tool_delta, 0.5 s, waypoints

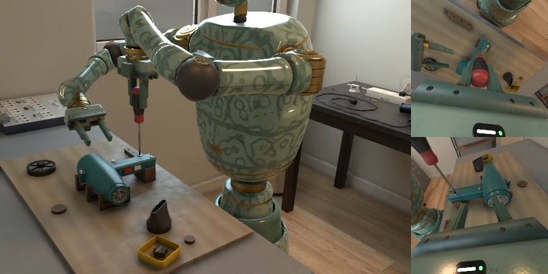R -294 466 1116, 56 42 -71, -78 -1 -62, 56. L -172 344 1092, 0 100 -2, 79 -1 -61, 29. Base. Camera 586, 1 37 93, 100 -4 0

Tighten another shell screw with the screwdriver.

R500501500 L499500494500500496472 B500500500
